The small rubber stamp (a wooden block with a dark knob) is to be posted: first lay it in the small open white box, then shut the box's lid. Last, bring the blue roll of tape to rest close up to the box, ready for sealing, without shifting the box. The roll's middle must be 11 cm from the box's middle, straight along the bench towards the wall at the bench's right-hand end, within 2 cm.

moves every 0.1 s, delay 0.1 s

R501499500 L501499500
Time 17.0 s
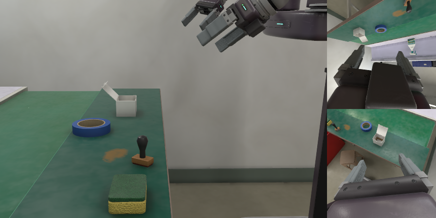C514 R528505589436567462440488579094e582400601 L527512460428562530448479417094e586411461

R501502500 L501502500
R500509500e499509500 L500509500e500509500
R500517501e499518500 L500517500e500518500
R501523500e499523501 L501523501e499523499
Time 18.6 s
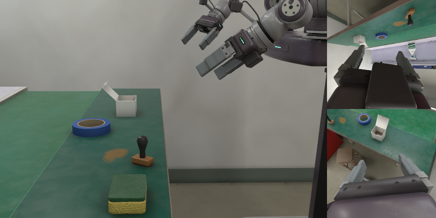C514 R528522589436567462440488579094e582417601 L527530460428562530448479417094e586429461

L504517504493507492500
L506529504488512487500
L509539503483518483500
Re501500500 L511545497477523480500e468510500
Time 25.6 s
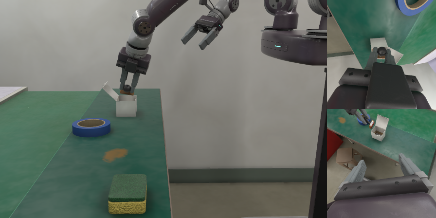C514 R528522589436567462440488579094e583417601 L470554532477591534403474504025e542466502

L498499525502499492500
L500499513501499496500
hold
hold
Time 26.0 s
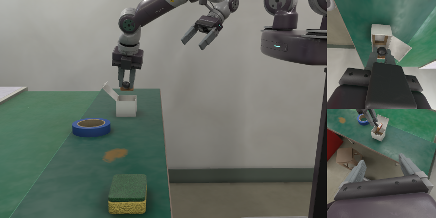C514 R528523589436567462440488579094e583417601 L468554544489592536401488502025e538475508

hold
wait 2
L499507503498500501500e497505504
L498515505497500501500e496510508
L499520505497500501500e497514507
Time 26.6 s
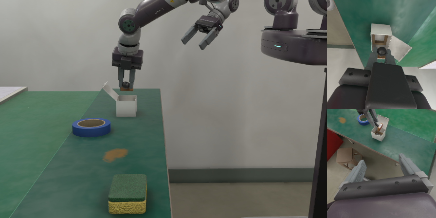C514 R528522589436567462440488579094e583417601 L468555544489593536401487502025e537476509

L500519503
L500517501
L500514500500500501500
L501514499e498508501
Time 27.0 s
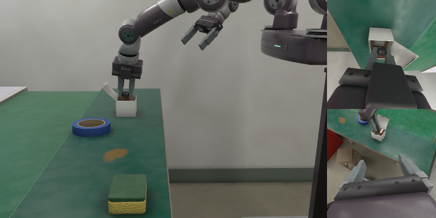C514 R528523589436567462440488579094e583417601 L467564546488594533401487502025e536482511

L501512499500500501510
L501507499500500500504
hold
hold
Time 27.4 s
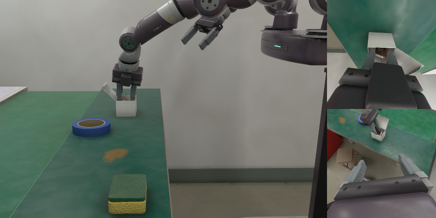C514 R528522589436567462440488579094e583417601 L467569546488594533401486503035e535486511

hold
hold
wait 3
L503486499500500501500
L505474499499501502500
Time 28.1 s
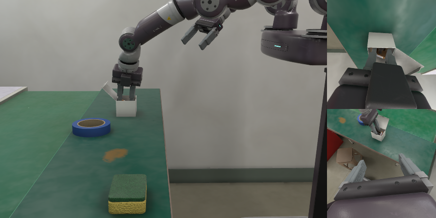C514 R528523589436567462440488579094e583417601 L467569546488594533401486502029e535486511

L504468497496505505500
L501469495494509508500
L497474494492512510500
L494480493491513511500
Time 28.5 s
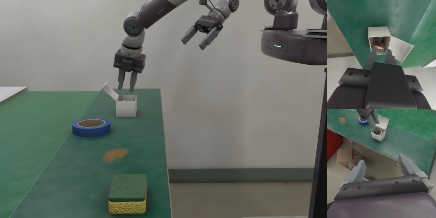C514 R528522589436567462440488579094e583417601 L467556545481594528403477512029e537471512

L492486491491512511500
L490489489491512511540
L488491488490512511540
L487493487491512511540
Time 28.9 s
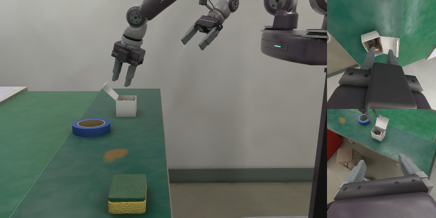C514 R528523589436567462440488579094e583417601 L463550541470593520413465534053e540464512

L487496486491512511526
L486498486491512512500
L486502487491512512500
L485508488491512511500
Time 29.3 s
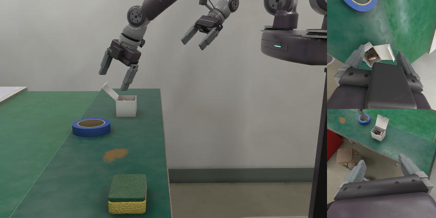C514 R528523589436567462440488579094e583417601 L457549535458590514428457554094e540463511

L482520491494508508500
L480530494497504505500
L484530496
L489522498500500501500
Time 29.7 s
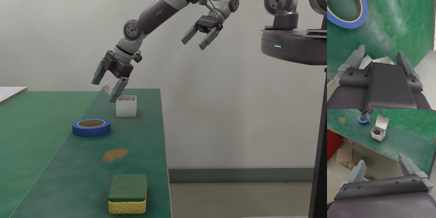C514 R528523589436567462440488579094e583417601 L449559532451586511438456565094e537473510

L495511499500500501500
hold
L501499500
hold
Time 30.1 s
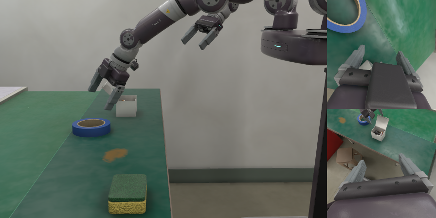C514 R528522589436567462440488579094e583417601 L447564532450586511439456566094e536482510

L502499500
L507498500
L514496501
L517491501
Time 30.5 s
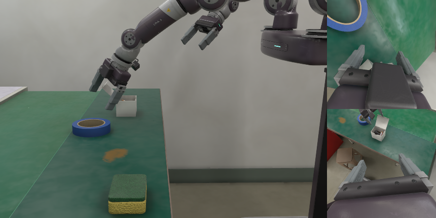C514 R528523589436567462440488579094e583417601 L448564532450586511439455565094e536481510

L517487500
L518487500
L520488500
L523491500
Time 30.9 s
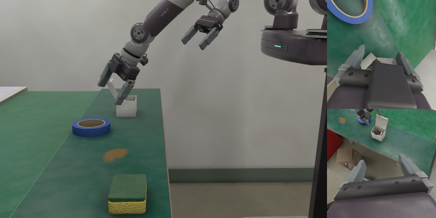C514 R528523589436567462440488579094e583417601 L456559532449585511439455565094e539470511

L526494500
L528499500
L529504500
L529510500
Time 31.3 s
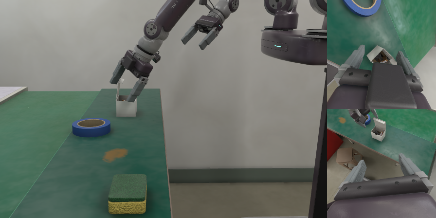C514 R528523589436567462440488579094e583417601 L467557533449586511439455565094e544460511

L526515501
L521520501
L514521500
L508519499
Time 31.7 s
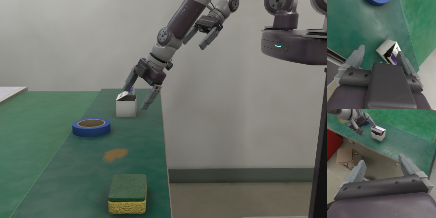C514 R528522589436567462440488579094e583417601 L476565533450586511439455565094e550463512

L505514499
L503507500
hold
hold
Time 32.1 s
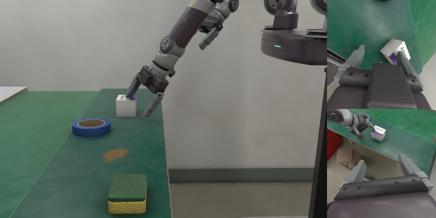C514 R528522589436567462440488579094e583417601 L478570533449586511439455565094e552469511

hold
L499490497498502500500
L496481493497504501500
L490482486494508502500
L485489480490512503460
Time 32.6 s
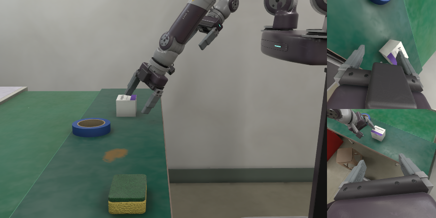C514 R528523589436567462440488579094e583417601 L477566532449585511441456568094e552465511

L482493478488514503460
L482495477489514504467
L483496478489513504500
L483496479489513504500
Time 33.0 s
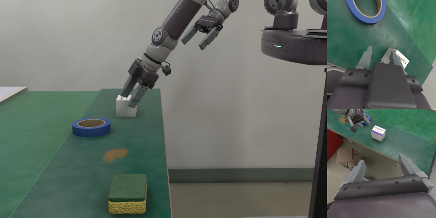C514 R528523589436567462440488579094e583417601 L469563523447584508458466584046e547463507

L482496480489513504500
L482499482489514504500
L482502484488514504500
L482504486488514504500
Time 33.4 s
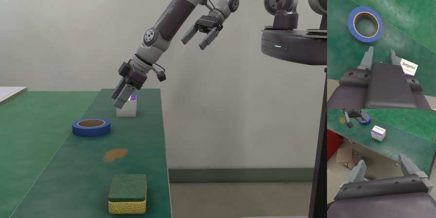C514 R528522589436567462440488579094e583417601 L461562515444583505478479595046e542464503

L482507489489513505500
L484510493490512504500
L488510496492509503500
L492507499495506502500
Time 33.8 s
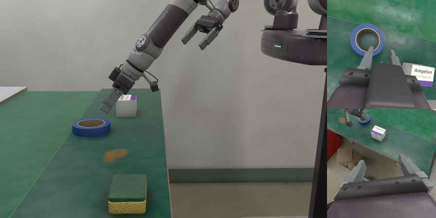C514 R528522589436567462440488579094e583417601 L454566510440580503499495600046e539471501

L496503500498503502500
hold
hold
L501499500500500500500
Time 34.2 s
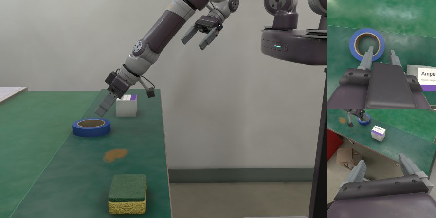C514 R528523589436567462440488579094e583417601 L451568510439579503504500600046e538475501

hold
hold
L494507500
L487516500
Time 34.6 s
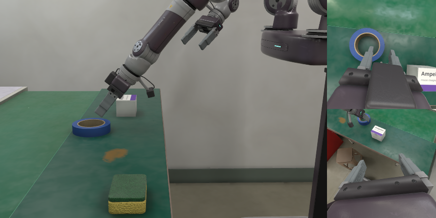C514 R528523589436567462440488579094e583417601 L451568510439579503504500600046e538475501

L486520500
L488516500
L494509500
hold
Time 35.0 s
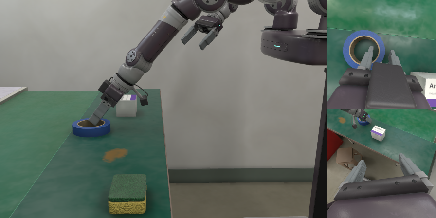C514 R528523589436567462440488579094e583417601 L446575510439579503504500600046e533483502

hold
L501499499500500500460
L501499499500500500460
L501499500500500500463
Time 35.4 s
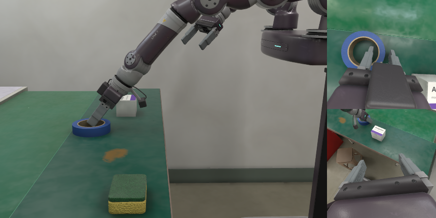C514 R528522589436567462440488579094e583417601 L445576510439579503504500600038e533484502

L501499500
hold
hold
L502486502500502500500
L503472505500504500500
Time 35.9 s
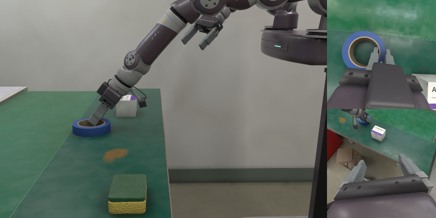C514 R528522589436567462440488579094e583417601 L445576510439579503504500600020e533484502

L505458510500506501500
L508453516500508500500
L512460530500509499500
L515473543500510499500
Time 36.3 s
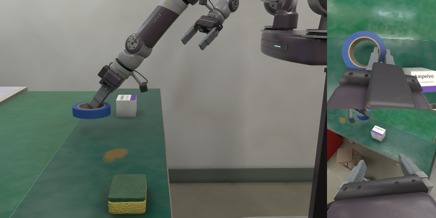C514 R528522589436567462440488579094e583417601 L446561514438578507512501599020e534469503

L517487551501510499500
L519495554501509500500
L520498554500508500500
L519498555500508500500
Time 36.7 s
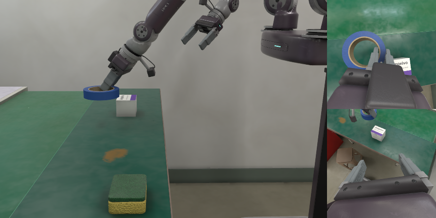C514 R528523589436567462440488579094e583417601 L453555534441579516525500597020e537461512

L519499555500507501500
L520499554500507501500
L520498553500507501500
L520498553500508501500
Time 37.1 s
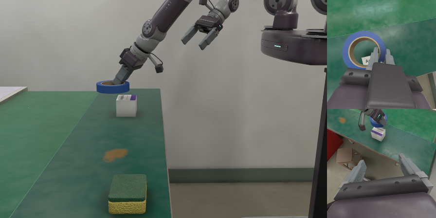C514 R528523589436567462440488579094e583417601 L460554557443579522536500593020e541462523

L520499552500508500500
L519501551500508500500
L517514543500507500500
L513527532501506500500
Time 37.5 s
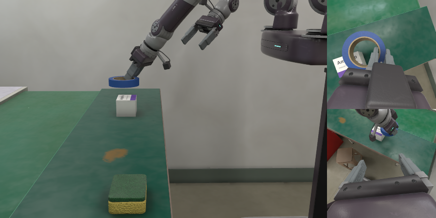C514 R528523589436567462440488579094e583417601 L468554581446579528546500589020e546466534

L508538515
L503542499
L501536493
L500523494500500501500
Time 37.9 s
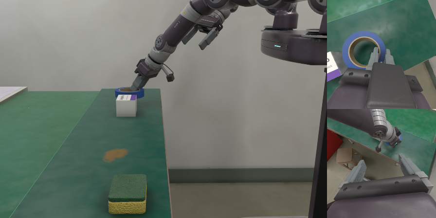C514 R528523589436567462440488579094e583417601 L472570589448579531551500586020e547481538

L500510496
hold
hold
hold
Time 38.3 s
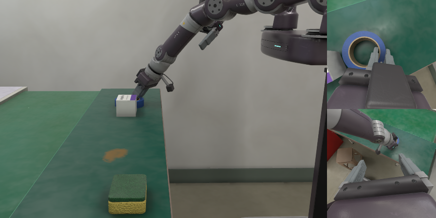C514 R528523589436567462440488579094e583417601 L471576588447579531551500586020e547487538

hold
hold
L500498498
hold
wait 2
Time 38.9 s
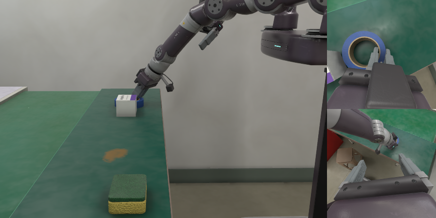C514 R528523589436567462440488579094e583417601 L471576587447579531551500586020e547487537

L501498499500500500518
hold
hold
hold
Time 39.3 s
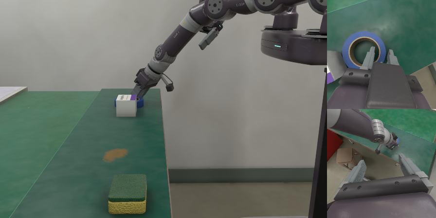C514 R528523589436567462440488579094e583417601 L471576587447579531551500586038e547487537

L504494497
L510485493
L516473491500500500507e506462497
L521462489e513455493
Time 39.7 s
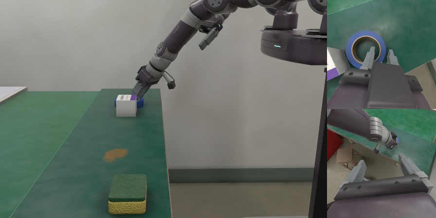C514 R528523589436567462440488579094e583417601 L473572586447579531551500586038e547482537

Re500500501 L522455488500500500510e514449492
Re501501500 L520455488e513450492
L516460490500500499505
L512471493
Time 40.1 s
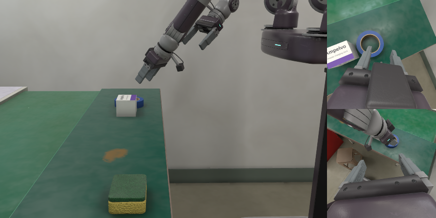C514 R528522589436567462440488579094e583417601 L481553582447578532551500586060e552462534

L508483495
hold
L502498498
hold
